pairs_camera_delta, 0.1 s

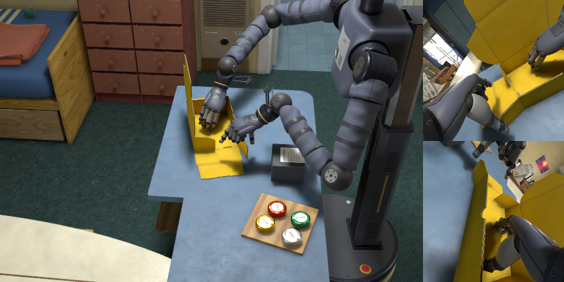R 8 -75 2016, -20 73 65, -27 60 -75, 80, tips 15 -1 124, 21 95 126, 4 94 125, -12 94 122, -28 96 106. L 90 -1 1827, -19 71 67, 97 4 23, 68, tips 15 10 124, 15 -102 125, 6 -44 74, -10 -40 66, -21 -39 60. Base. Camera 1236, -2 -77 -63

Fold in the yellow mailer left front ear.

R: position x=+4 y=+13 z=+12 rotation rx=+0.5 ry=+0.5 rz=-0.9 grip=-1 thumb thumb_x=+8 thumb_y=+3 thumb_z=+1 index index_x=+2 index_y=+4 index_z=+0 middle middle_x=+0 middle_y=+0 middle_z=+0 ring ring_x=+0 ring_y=+0 ring_z=+0 little little_x=+0 little_y=+0 little_z=+0 | L: position x=-13 y=+29 z=+20 rotation rx=+0.6 ry=-0.1 rz=+1.0 grip=-2 thumb thumb_x=+0 thumb_y=-1 thumb_z=+0 index index_x=+1 index_y=+0 index_z=+0 middle middle_x=+0 middle_y=+0 middle_z=+0 ring ring_x=+0 ring_y=+0 ring_z=+1 little little_x=+1 little_y=+0 little_z=+0 | base forward=+0 left=+0 turn_left=+0.0
